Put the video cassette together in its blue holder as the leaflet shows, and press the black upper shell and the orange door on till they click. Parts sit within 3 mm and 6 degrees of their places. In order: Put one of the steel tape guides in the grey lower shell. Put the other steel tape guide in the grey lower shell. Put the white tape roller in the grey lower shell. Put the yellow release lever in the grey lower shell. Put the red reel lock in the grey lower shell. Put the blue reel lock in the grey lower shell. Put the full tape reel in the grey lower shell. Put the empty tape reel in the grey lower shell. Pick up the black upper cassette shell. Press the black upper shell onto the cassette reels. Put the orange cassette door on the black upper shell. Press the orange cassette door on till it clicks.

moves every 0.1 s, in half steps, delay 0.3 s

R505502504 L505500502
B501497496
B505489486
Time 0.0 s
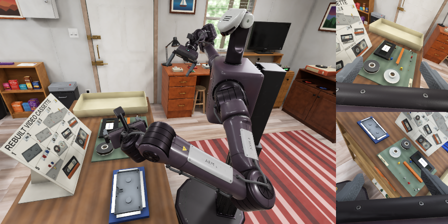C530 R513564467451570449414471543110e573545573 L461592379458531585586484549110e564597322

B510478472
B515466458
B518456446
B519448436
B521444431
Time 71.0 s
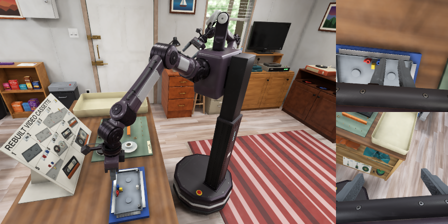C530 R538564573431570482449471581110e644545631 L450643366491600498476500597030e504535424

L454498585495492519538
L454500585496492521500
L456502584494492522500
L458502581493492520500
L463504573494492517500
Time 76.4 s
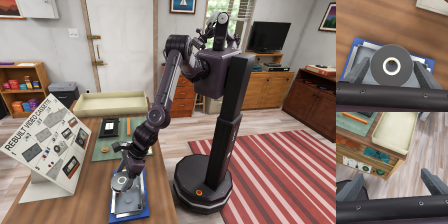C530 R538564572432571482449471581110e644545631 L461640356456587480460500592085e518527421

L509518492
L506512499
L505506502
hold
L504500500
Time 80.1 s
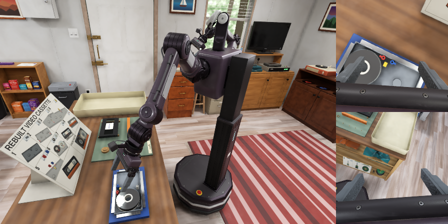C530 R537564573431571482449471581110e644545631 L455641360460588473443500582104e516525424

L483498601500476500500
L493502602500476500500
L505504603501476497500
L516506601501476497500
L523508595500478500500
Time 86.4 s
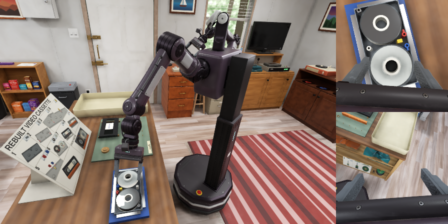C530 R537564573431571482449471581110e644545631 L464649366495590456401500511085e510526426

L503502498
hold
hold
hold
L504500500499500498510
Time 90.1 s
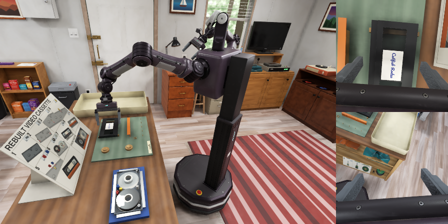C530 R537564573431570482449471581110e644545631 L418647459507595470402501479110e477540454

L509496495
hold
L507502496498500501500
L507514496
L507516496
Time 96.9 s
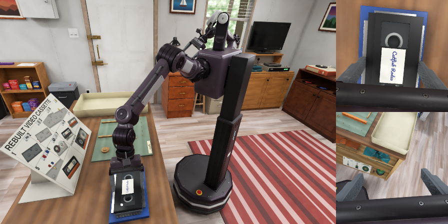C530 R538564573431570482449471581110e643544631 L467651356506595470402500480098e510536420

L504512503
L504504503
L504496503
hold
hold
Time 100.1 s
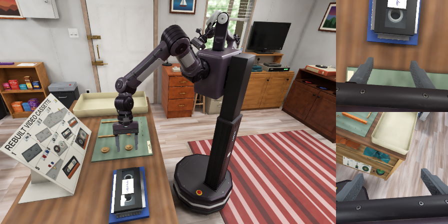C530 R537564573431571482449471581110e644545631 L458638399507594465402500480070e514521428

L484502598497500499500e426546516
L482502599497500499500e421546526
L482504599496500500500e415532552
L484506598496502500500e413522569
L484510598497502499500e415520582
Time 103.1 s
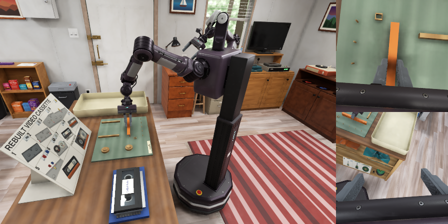C530 R537564573431570482449471581110e644545631 L445652463509590457402500480016e479534455

L506480499
L508464493
L513452470
L522450442
L530460419e531484465
L535472407e532484471
L535480403e529486474
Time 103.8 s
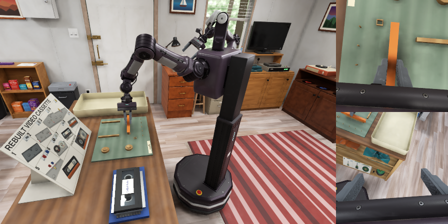C530 R537564573431570482449471581110e644545631 L446646461509590457402500480016e483531451

L537486402e526490481
L537492402e520492487
L537494402e515494489
L535494403e511498491
L535498403e507504492
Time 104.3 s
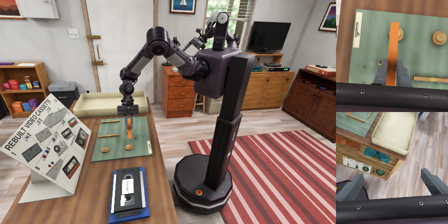C530 R537564573431571482449471581110e644545631 L453639436509590458402500479016e498523439

L535498403e501508493
L535498403
L537500402
L537500402
L535500403
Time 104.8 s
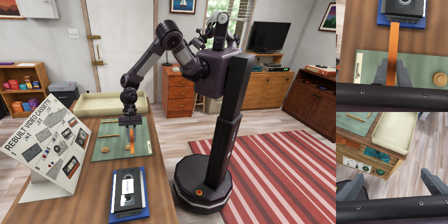C530 R538564573431571482449471581110e644545631 L462638409509590458402500479016e509517436

L535502403
L534504405
L535504407
L531504416
L528506427
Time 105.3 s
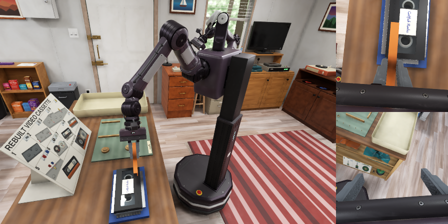C530 R538564573431571482449471581110e644545631 L470639381509590458402500479016e513517433

L524508441
L518510455
L511512475
L508514489
L505510497
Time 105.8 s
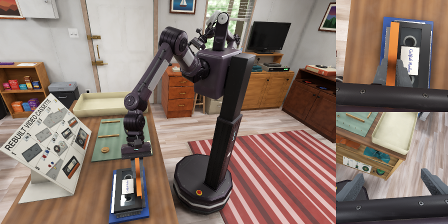C530 R538564572431571482449471581110e644545631 L477641360509590458402500479016e513522428

hold
L504500500
hold
hold
L505502502
L508504502500502500500
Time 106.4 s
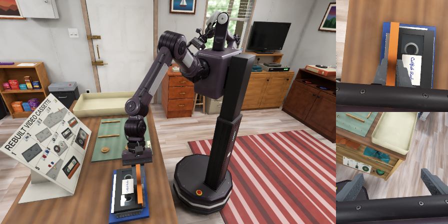C530 R537564573431571482449471581110e644545631 L478643356509590457402500479016e512524426

L508508502
L504512500
L503516501
L502514499
L502510499
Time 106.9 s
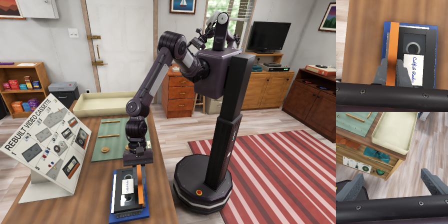C530 R538564573431571482449471581110e644545631 L479645356509590457402500480016e512525426

L502506499
L503504501
L503502501500500500510
L504502500500500500508
L504500500
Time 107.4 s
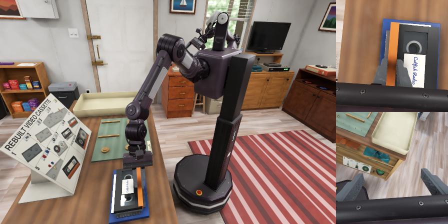C530 R537564573431571482449471581110e644545631 L478648356509590457402500480016e510527425

hold
hold
L505494502
L506490503500500500476
L506492503
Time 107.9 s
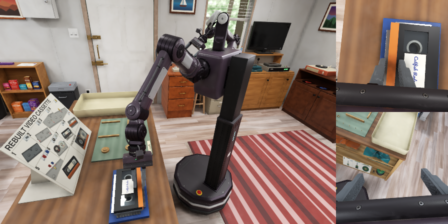C530 R537564573431571482449471581110e644545631 L478648356509590457402500480024e510527425

L505498502
hold
hold
L504504500
L504508500
L504510500
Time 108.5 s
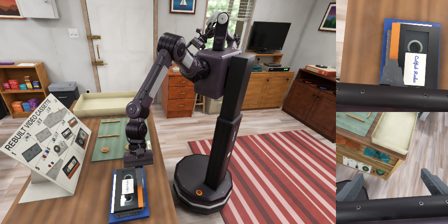C530 R538564573431571482449471581110e644545631 L479647357509590458402500480000e511526426

hold
L503506501
hold
hold
L503512501
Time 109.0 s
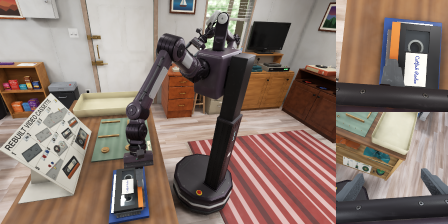C530 R538564573431571482449471581110e644545631 L479648357509590457402500480000e511527425

L503518501
L503524501
L503528501
L503532501
L502532499
hold
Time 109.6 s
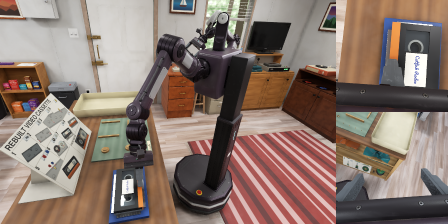C530 R538564573431570482449471581110e643545631 L479648357509590456402500479000e510528425

hold
L503522501
L503514501
L503508501
L504504500
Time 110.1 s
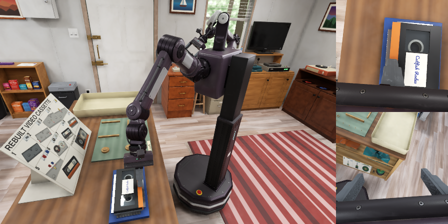C530 R538564573431570482449471581110e643544632 L479648357509590456402500479000e509529425

hold
L504504500
hold
hold
L505486502500502500540
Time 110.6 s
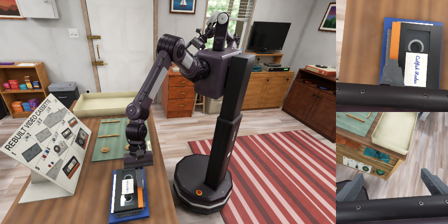C530 R537564573431571482449471581110e643545631 L479648357509590458402500480000e510527425

L506464506500502500540
L511436515501500502540
L519418526501500502540
L520414528500500500540
L516424525502500499540
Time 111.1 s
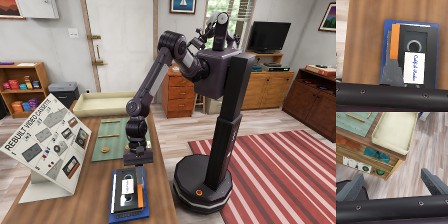C530 R537564572431571482449471581110e644545631 L479645357509590458402500480000e512524426

L514444517502500499540
L509466511502500499540
L506484503500500500540
L504496500500500500535
hold
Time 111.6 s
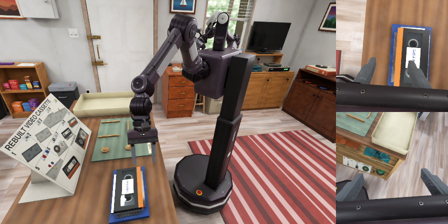C530 R538564573431571482449471581110e644545631 L483624364508591459402500480068e522510436

hold
hold
hold
hold
hold
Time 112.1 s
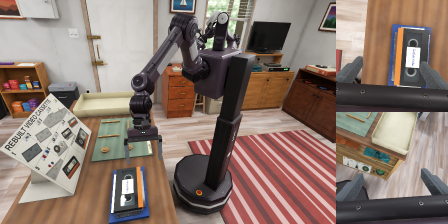C530 R537564573431571482449471581110e644545631 L483623365509591459402500480110e523509437

hold
hold
hold
hold
hold
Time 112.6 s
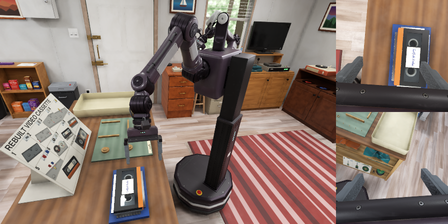C530 R537564573431571482449471581110e644545631 L483623365509591459402500480110e523509437

done
